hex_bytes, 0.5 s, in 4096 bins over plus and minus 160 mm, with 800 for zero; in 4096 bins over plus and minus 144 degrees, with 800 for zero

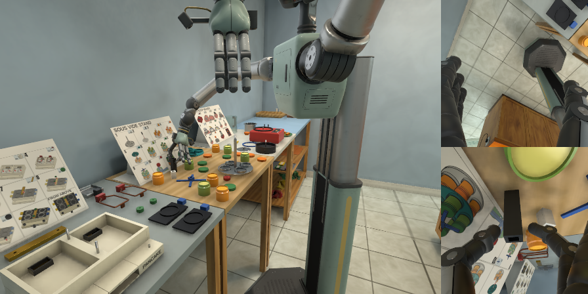R -254 395 1186, -31 87 -37, 77 0 -64, 35, tips 0 -28 145, 23 97 134, 0 26 147, -23 97 134. L 19 5 504, 0 100 0, -4 0 100, 126, tips 0 76 145, 23 -74 147, 0 -74 147, -23 -74 147. Base. Camera 466, -1 27 96, 100 2 0

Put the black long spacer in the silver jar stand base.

8037F87FD800800800CC58008458008008008008007BC7FF800800800800800800800800800000800800800800800800800800800800800800800800800
